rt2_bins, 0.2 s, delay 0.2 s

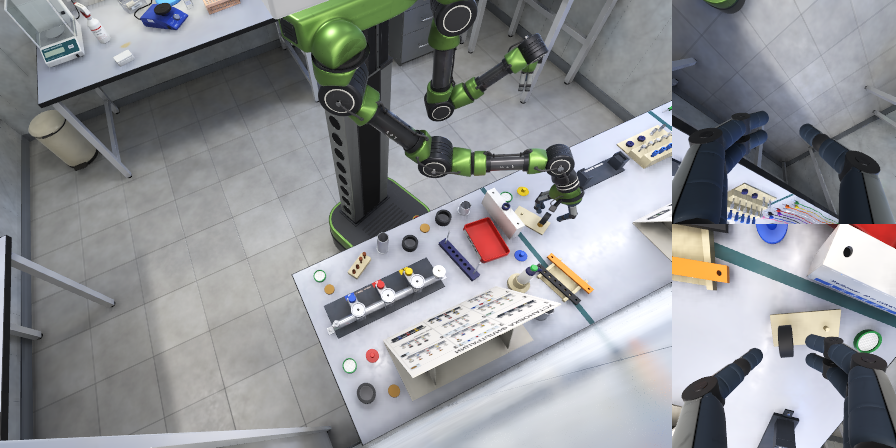R 647 155 97, 1 -1 -100, -99 -13 -1, 47, tips 0 -32 146, 12 32 147, -12 31 147. L 252 553 153, 9 18 -98, -51 86 11, 34, tips 0 26 145, 12 -25 146, -12 -25 146. Base. Camera 704 -709 1218, -42 25 -87, 66 74 -10

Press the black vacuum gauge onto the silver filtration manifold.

0 127 128 118 128 128 126 186 128 130 128 128 126 128 128 126 128 128 128 128 128 128 128 186 128 128 128 128 128 128 128 128 128 128 128 128
